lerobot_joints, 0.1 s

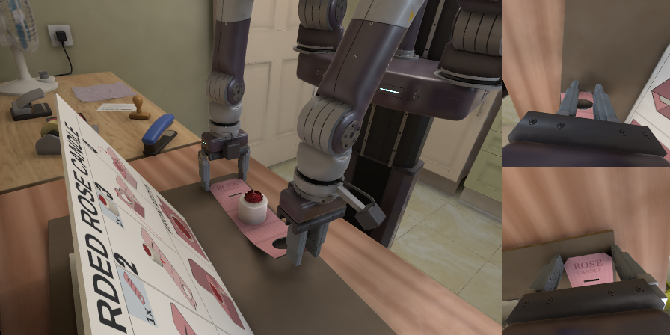R joints -5 54 16 101 -3 9 -67, 428 -161 28, 0 -1 -100, -96 27 0, 88. L joints -7 57 11 84 1 27 -99, 510 130 62, 0 -1 -100, 96 -27 0, 29. Torso joints 913. Base. Camera 849 313 434, -64 -58 -51, -70 72 5
{"right_j1.pos": -4.6, "right_j2.pos": 53.7, "right_j3.pos": 15.9, "right_j4.pos": 101.2, "right_j5.pos": -2.8, "right_j6.pos": 9.4, "right_j7.pos": -66.8, "right_grip.pos": 94, "left_j1.pos": -7.3, "left_j2.pos": 57.3, "left_j3.pos": 10.7, "left_j4.pos": 84.3, "left_j5.pos": 1.2, "left_j6.pos": 27.5, "left_j7.pos": -99.4, "left_grip.pos": 30, "t1.pos": 912.9, "forward.pos": 0.0, "left.pos": 0.0, "turn_left.pos": 0.0}

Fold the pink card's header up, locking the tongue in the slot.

{"right_j1.pos": -1.5, "right_j2.pos": 49.2, "right_j3.pos": 23.0, "right_j4.pos": 98.4, "right_j5.pos": 28.4, "right_j6.pos": 8.9, "right_j7.pos": -100.6, "right_grip.pos": 90, "left_j1.pos": -9.2, "left_j2.pos": 52.8, "left_j3.pos": 10.2, "left_j4.pos": 86.9, "left_j5.pos": 3.1, "left_j6.pos": 30.2, "left_j7.pos": -99.1, "left_grip.pos": 27, "t1.pos": 912.8, "forward.pos": -0.1, "left.pos": 0.2, "turn_left.pos": 0.0}
